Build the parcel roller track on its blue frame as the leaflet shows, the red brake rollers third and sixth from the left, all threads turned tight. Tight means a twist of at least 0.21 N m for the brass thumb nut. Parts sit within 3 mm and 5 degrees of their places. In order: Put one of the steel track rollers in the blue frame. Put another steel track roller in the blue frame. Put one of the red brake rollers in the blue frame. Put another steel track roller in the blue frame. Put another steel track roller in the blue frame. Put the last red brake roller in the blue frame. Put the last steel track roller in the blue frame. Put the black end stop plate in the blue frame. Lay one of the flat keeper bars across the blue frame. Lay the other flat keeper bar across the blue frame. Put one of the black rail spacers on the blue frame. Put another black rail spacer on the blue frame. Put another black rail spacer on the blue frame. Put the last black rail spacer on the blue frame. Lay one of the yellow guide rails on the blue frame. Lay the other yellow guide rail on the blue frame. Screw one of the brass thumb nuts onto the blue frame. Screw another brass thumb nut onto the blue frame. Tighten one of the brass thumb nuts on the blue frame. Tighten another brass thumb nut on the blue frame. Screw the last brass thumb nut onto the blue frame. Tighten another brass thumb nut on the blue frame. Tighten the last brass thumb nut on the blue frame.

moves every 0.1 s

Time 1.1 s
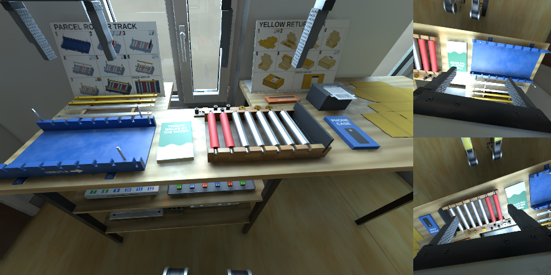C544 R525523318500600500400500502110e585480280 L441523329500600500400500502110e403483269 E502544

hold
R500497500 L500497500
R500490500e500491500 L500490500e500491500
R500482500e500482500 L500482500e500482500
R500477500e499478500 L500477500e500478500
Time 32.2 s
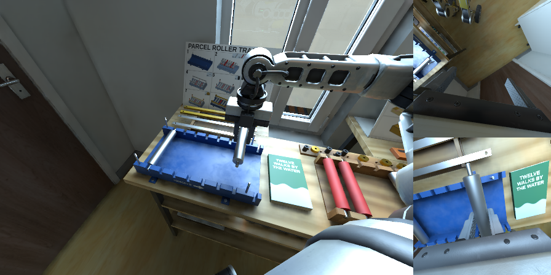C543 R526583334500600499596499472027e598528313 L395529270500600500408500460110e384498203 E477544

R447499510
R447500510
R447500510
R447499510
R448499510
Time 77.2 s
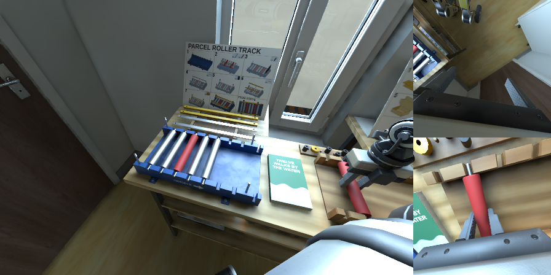C543 R609606310500600500596500472027e626537241 L396529270500600500408500460110e384498203 E477544

R500496500
R500490500
R499479500e499501498
R497469500e499501498
R494462502e500498503
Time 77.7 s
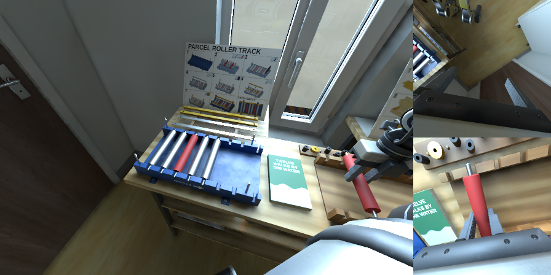C543 R608596310500600500596500472027e626537239 L396530270500600500408500460110e384498203 E477544

R489461504e502497507
R480468509e503499519
R471478513499500500500
R462489518
R457497521
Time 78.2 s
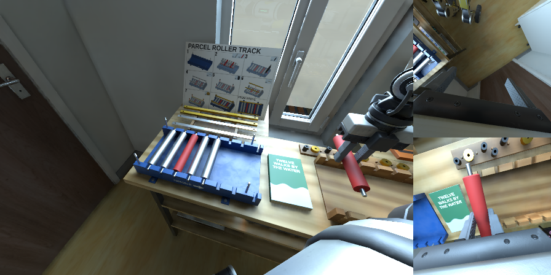C543 R593582316500600500596500471027e627535251 L396529270500600500408500460110e384498203 E477544

R454500522
R454500522
R453500519
R452499517
R451499512
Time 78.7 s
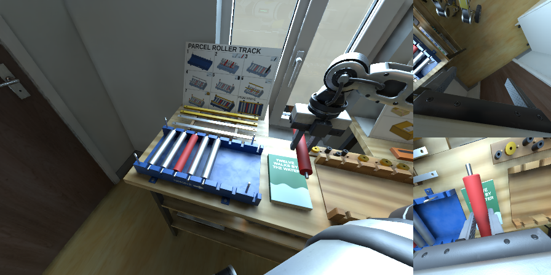C543 R567582327500600500596500471027e623531278 L396529270500600500408500460110e384498203 E477544

R451499508
R450499506
R449500505
R449500504500499500500e468493542
R450499504e464491540
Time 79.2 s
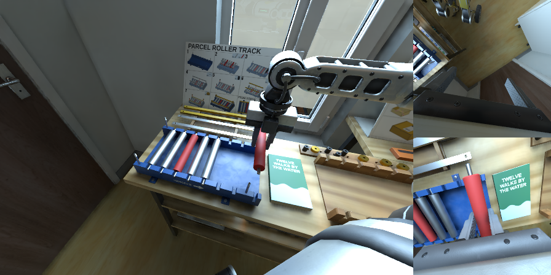C543 R539583329501600500596499472027e609529303 L396529270500600500408500460110e384498203 E477544

R451499505e463494536
R454502504e462496531
R464506503
R475510503
R486514502
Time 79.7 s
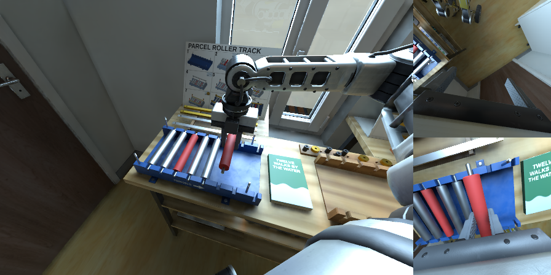C543 R519586331501600500596499472027e590527318 L396529270500600500408500460110e384498203 E477544

R494515501
R497510501
R499505500
R500502500
R500501500
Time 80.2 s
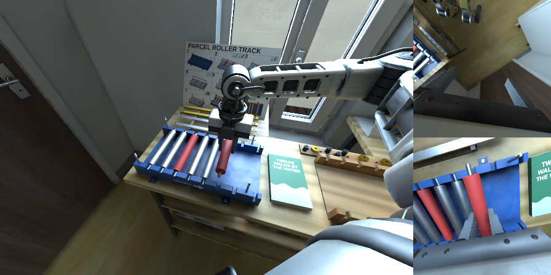C543 R518590331500600500596500472027e589529319 L396529270500600500408500460110e384498203 E477544

hold
hold
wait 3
R500504500
R500509500
R500516500
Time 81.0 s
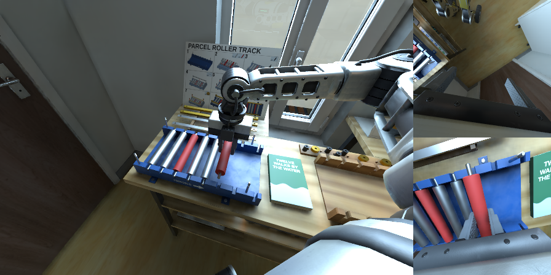C543 R518592331500600500596500472027e588530319 L396529270500600500408500460110e384498203 E477544

R500521499
R500522500
R500520500
R500515499
R500510500
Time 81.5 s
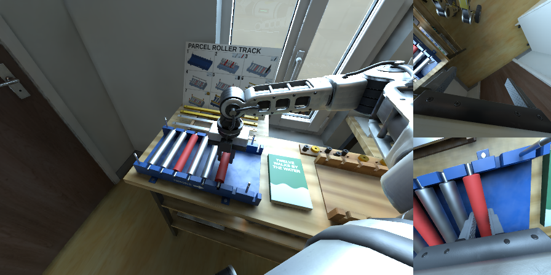C543 R518603331500600500596500472027e587534320 L396529270500600500408500460110e384498203 E477544

R500506500
R500503500
R500501500
R500501500500500500510
hold
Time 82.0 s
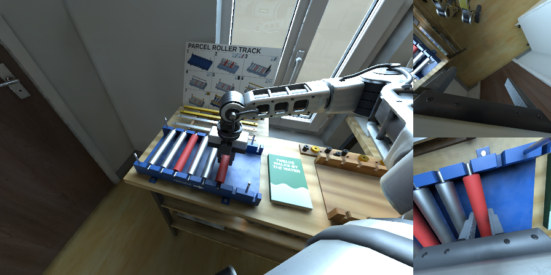C543 R518605331500600500596500472036e587535320 L396529270500600500408500460110e384498203 E477544

hold
hold
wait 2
R500495500
R500489500
R501480500
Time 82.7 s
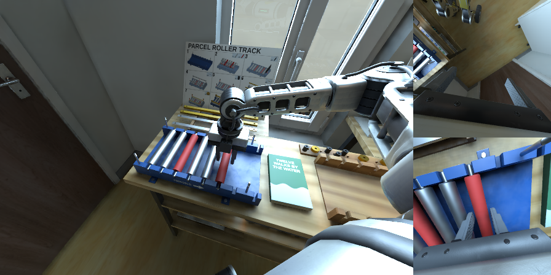C543 R518602331500600500596500472037e588534320 L396529270500600500408500460110e384498203 E477544

R502471499e506486498
R506463499e508482495
R512460498
R523468497
R534480496
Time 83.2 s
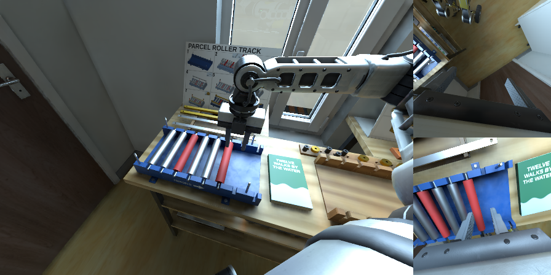C543 R526584330500600500596500472037e594527316 L396529270500600500408500460110e384498203 E477544

R544490496
R550497496
R552500495
R552501495
R552500495500501500500
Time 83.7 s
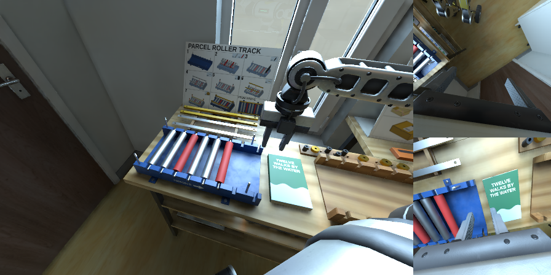C543 R553582328500600500596500472037e615529295 L396529270500600500408500460110e384498203 E477544

R552500495
R552500493
R552500491
R551500487e511509453
R550500484
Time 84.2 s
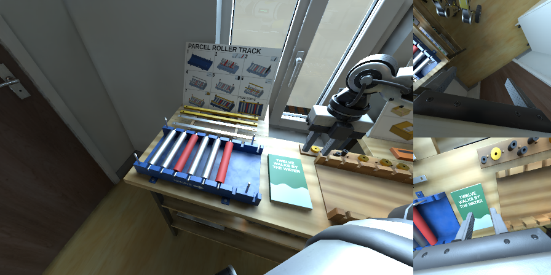C543 R582582323499600500596501472037e626533269 L396529270500600500408500460110e384498203 E477544

R549501482
R549501481
R549500481e499505459
R549500482e497506463
R549500482e495505469
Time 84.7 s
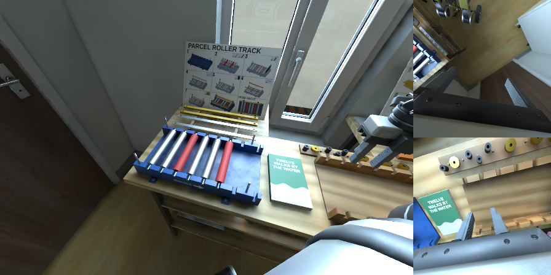C543 R609583313499600500596501472037e627536245 L396529270500600500408500460110e384498203 E477544

R549500482e495502472
R549500481e495500476
R549500481e495501480
R549500482e496499485
R549500482e497498489
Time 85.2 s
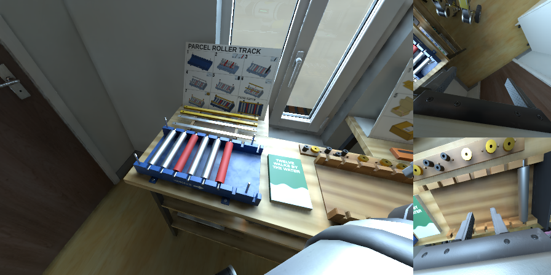C543 R636583303499600500596501472037e624536233 L395529270500600500408500460110e384498203 E477544

R549499482e498498493
R549500482e499498497
R545503483e500498500
R539505486e501499503
R527509490
